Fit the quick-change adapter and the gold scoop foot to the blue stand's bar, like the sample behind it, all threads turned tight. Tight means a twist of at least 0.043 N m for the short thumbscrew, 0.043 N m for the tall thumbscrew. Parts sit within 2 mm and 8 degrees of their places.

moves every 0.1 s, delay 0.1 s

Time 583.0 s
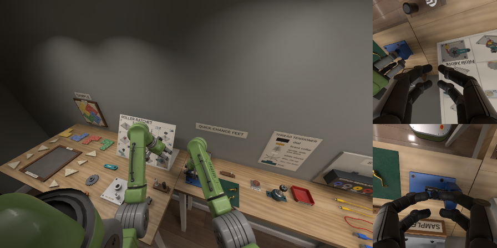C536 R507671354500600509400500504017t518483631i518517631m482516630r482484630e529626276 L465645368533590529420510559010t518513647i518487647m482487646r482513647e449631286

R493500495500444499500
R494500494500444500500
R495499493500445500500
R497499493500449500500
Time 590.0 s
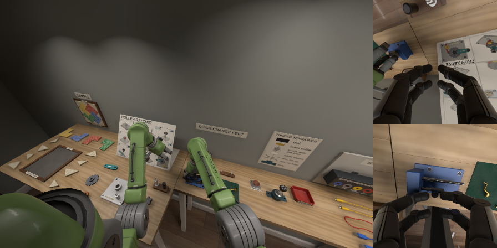C536 R506672345498600492599500485017t518483631i518517631m482516630r482484630e529611276 L465645369533590529420510559010t518513647i518487647m482487646r482513647e449631286

R505499499500473500500
R507499500500461500500
R507499501500451500500
R508500502501446500500e499514501 Le500499501
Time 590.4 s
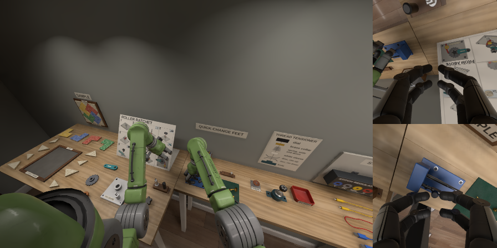C536 R508672345502600492596500528016t518484631i518516631m482516631r482484631e529612276 L465646369533590529420510559010t518513647i518487647m482487646r482513647e449631286

R507499503501444500500
R507500504500444499500
R505499506500444499500
R503500507500443500500
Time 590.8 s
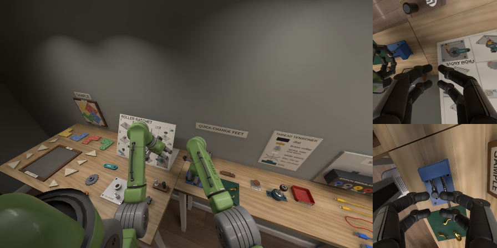C536 R511671347508600496547500588016t518484631i518516631m482516631r482484631e529616276 L465644369533590529420510559010t518513647i518487647m482487646r482513647e449630286

R501499507500443500500
R500499507500443500500
R499499507500444500500
R497499506500443500500
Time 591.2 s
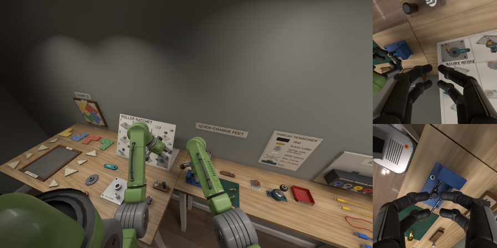C536 R511671351508600503469500595016t518484631i518516631m482516631r482484631e528620276 L465645369533590529420510559010t518513647i518487647m482487646r482513647e449630286

R496499505500443500500
R494499504500443500500
R493499503501444500500
R492499501501444500500
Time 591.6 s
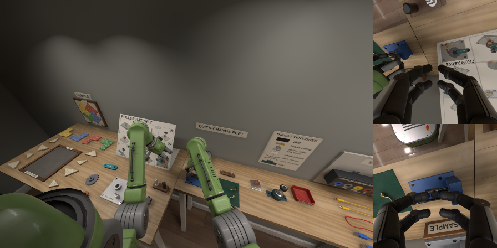C536 R509671354504600508410500543016t518484631i518516631m482516631r482484631e529624276 L465645369533590529420510559010t518513647i518487647m482487646r482513647e449630286

R492499499500443500500
R493499497500443500500
R493499496500443500500
R493499495500443500500
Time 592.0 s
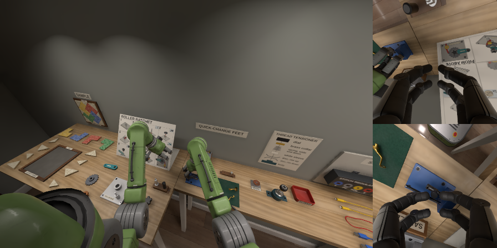C536 R505671354497600508406500465016t518484631i518516631m482516631r482484631e529627276 L465645369533590529420510559010t518513647i518487647m482487646r482513647e449630286

R494499493500444500500
R496499492500447500500
R497500492500454500500
R498499494500465500500
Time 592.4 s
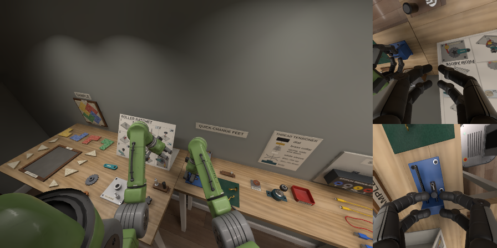C536 R502671351492600504458500409016t518484631i518516631m482516631r482484631e529628277 L465645368533590529420510559010t518513647i518487647m482487646r482513647e449630286

R500499496500478500500
R501499498500490500500
Re500507502
R500499498
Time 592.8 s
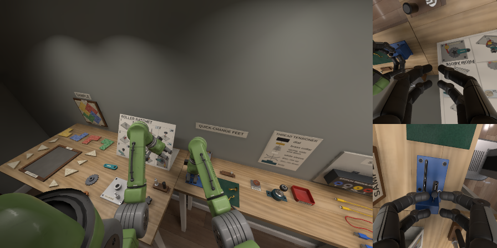C536 R502671350492600501484500401016t518484631i518516631m482516631r482484631e529628278 L465645368533590529420510559010t518513647i518487647m482487646r482513647e449630286

hold
hold
Rt500506500i500495500m500495500r500505500
hold
Ri500494500m500495500r500505500
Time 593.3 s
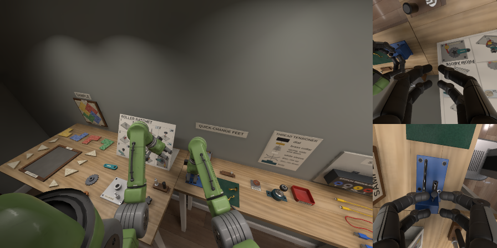C536 R502671350491600501484500401014t518485631i518515631m482515631r482484631e529629278 L465645368533590529420510559010t518513647i518487647m482487646r482513647e449630286

Rt500499500i500499500m500495500r500505500
Ri500500499m500495500r500505500
R501500499m500495500r500505500
Rm500495500r500505500
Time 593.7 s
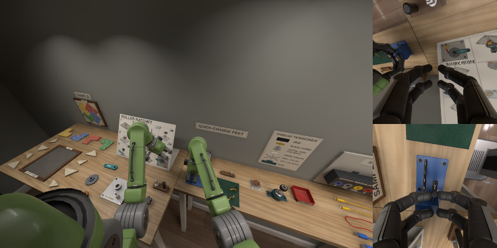C536 R502671350492600501484500401009t518487631i518513631m482509631r482491631e529629278 L465645369533590529420510559010t518513647i518487647m482487646r482513647e449630286

Rt500503498i500496498m500498498r500502498
Rt500505498i500492497m500495496r500504496
Rt500506496i500490495m500493494r500507494
R501499499500505500500t500503499i500494498m500497498r500503498
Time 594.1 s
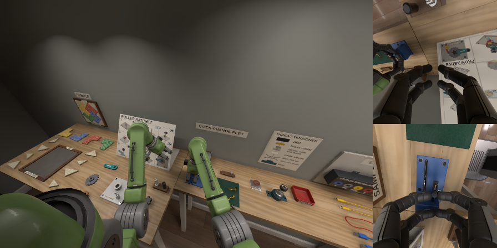C536 R502671350492600501484500401008t518488630i518512630m482506630r482493630e529629278 L465645369533590529420510559010t518513647i518487647m482487646r482513647e449630286

R501499501500515500500
R502499502500526500500
R503500503501535501500
R504500504501541500500
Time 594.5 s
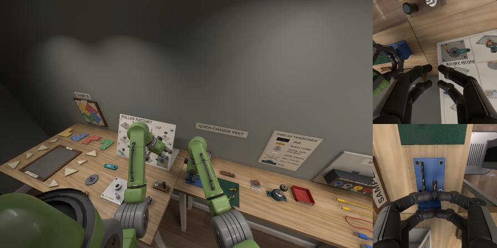C536 R502671351492600503465500406007t518488631i518511631m482506630r482494629e529628278 L465645369533590529420510559010t518513647i518487647m482487646r482513647e449630286

R505500504500543500500
R505500503500544500500
R506500502500544501500
R507500501500544501500
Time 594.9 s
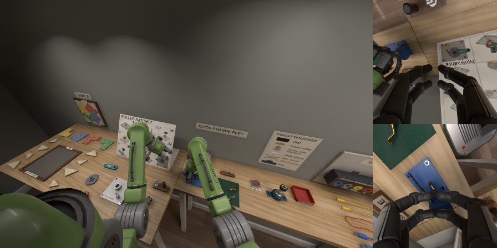C536 R504671353495600507418500443007t518488631i518511631m482506630r482494629e529627277 L465645369533590529420510559010t518513647i518487647m482487646r482513647e449630286

R507500500500544500500
R507500499500543500500
R507500498500543500500
R507500497500544500500
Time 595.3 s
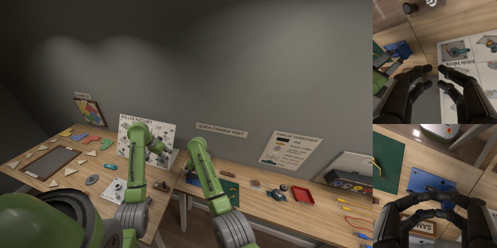C536 R507671354500600509400500501007t518488631i518511631m482506630r482494629e529625276 L465645369533590529420510559010t518513647i518487647m482487646r482513647e449630286

R507500496500544500500
R506500495501543500500
R506500494501543500500
R505500494500543500500
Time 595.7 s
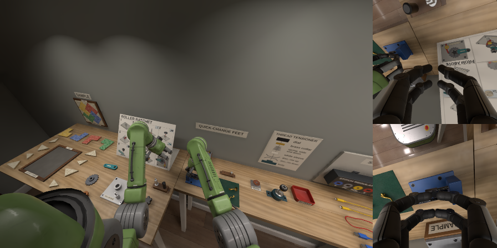C536 R509671353505600507420500559007t518488631i518511630m482506630r482494629e529622276 L465645369533590529420510559010t518513647i518487647m482487646r482513647e449630286

R504500493500544500500
R503500493500544500500
R502501492500544500500
R501501492500544500500
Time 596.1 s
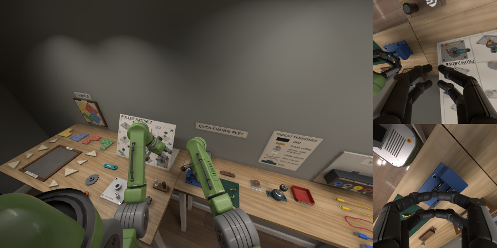C536 R511671351508600503469500595007t518488631i518511630m482506630r482494629e529619276 L465645369533590529420510559010t518513647i518487647m482487646r482513647e449630286

R500501492500544500500
R499501492500544500500
R498500493500543500500
R497500493500543500500
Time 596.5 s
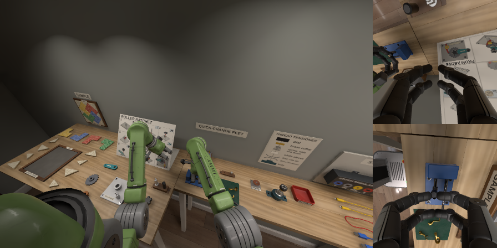C536 R511671348508600498531500595007t518488631i518511630m482506630r482494629e529614276 L465645369533590529420510559010t518513647i518487647m482487646r482513647e449630286

R496501494500544501500
R495501494500544501500
R494500495500544500500
R494500496500544500500
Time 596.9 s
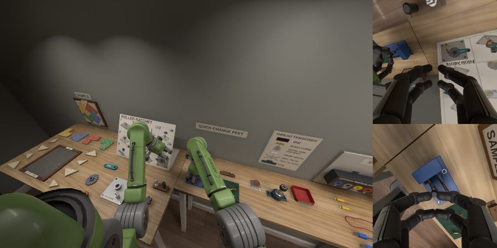C536 R510671346505600494580500559007t518488630i518511630m482506630r482494629e529609276 L465645369533590529420510559010t518513647i518487647m482487646r482513647e449630286

R493500497500543500500
R494500498500539500500
R495500498500532500500
R497500499500522501500
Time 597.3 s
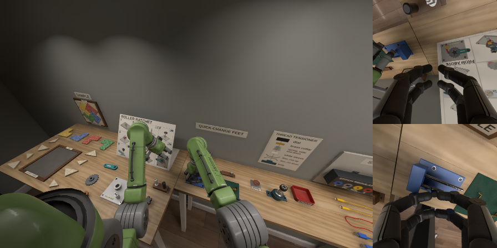C536 R507671345501600492600500504007t518488630i518511631m482506630r482494629e529605276 L465645369533590529420510559010t518513647i518487647m482487646r482513647e449630286

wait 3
Rt500501499i500497498m500499499r500502499
Rt500501500i500499500m500499500r500501500
Rt500499500i500501500m500501500r500499500
R500500499t500498500i500502500m500502500r500498500
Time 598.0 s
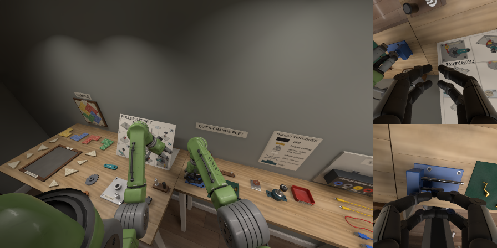C536 R506671345498600492599500484007t518488630i518511630m482507630r482494630e529604276 L465645369533590529420510559010t518513647i518487647m482487646r482513647e449630286

Rt500497500i500503500m500502500r500497500
Rt500496500i500503500m500503500r500497500
R500499499500500500500t500496500i500505500m500507500r500493500
Rt500498500i500504500m500507500r500493500
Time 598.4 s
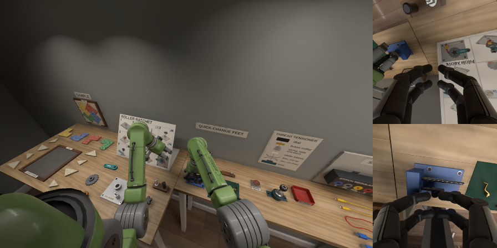C536 R506671345498600492599500484012t518485630i518514630m482509630r482491630e529604276 L465645369533590529420510559010t518513647i518487647m482487646r482513647e449630286

Ri500502500
Rm500503501r500497501
R502499498500495500500e500504501
R503499498500486500500i500499500
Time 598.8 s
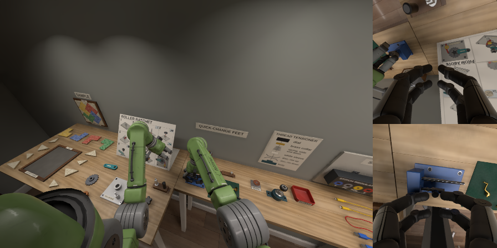C536 R506671345498600492599500484018t518483630i518517630m482515630r482484630e529604276 L465645369533590529420510559010t518513647i518487647m482487646r482513647e449630286

R505500499500473500500
R507499500500460500500
R508499501500451500500
R508499502500446500500
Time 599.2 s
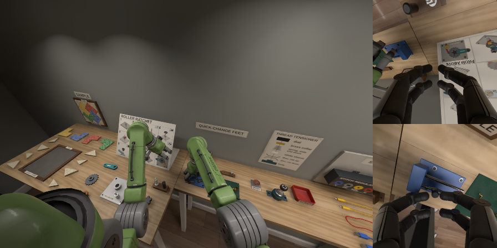C536 R508670345501600492598500519017t518483630i518517630m482516631r482484631e529605276 L465644368533590529420510559010t518513647i518487647m482487646r482513647e449630286

R507500503500444500500
R506500504501443500500
R505499505501443500500
R504499506500443500500
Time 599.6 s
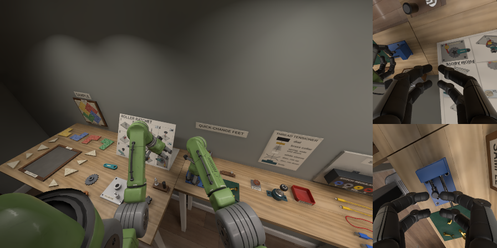C536 R510670347507600495556500583017t518483630i518516630m482516631r482484631e529610276 L465644368533590529420510559010t518513647i518487647m482487646r482513647e449630286

R502499508500444500500
R500500508500443500500
R498499507501443500500
R497499506501444500500
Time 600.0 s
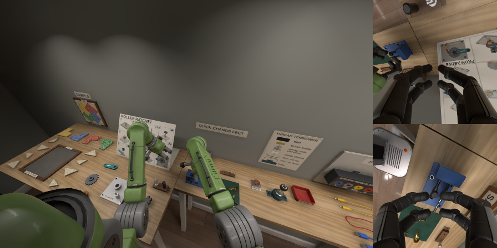C536 R511670351508600502478500598017t518483630i518516630m482516631r482484631e529614276 L465644369533590529420510559010t518513647i518487647m482487646r482513647e449630286

R496499505501444500500
R494499504500443500500
R493499502500443499500
R492499501500443500500
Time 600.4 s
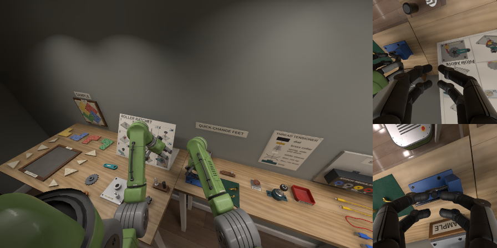C536 R509670353504600508415500552017t518483630i518516630m482516631r482484631e529619275 L465644369533590529420510559010t518513647i518487647m482487646r482513647e449630286

R492500499500444500500
R493499498501444500500
R493499496501443500500
R493499494500443500500
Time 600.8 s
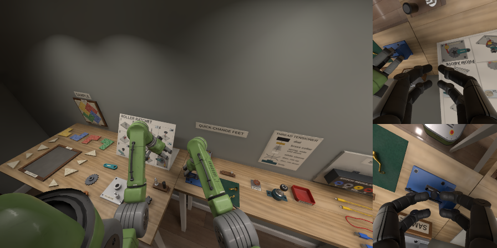C536 R505670354498600509403500474017t518483630i518516630m482516631r482484631e529622275 L465644368533590529420510559010t518513647i518487647m482487646r482513647e449630286

R494499493500444500500
R496499493500447500500
R497499493500454500500
R499500494500465500500
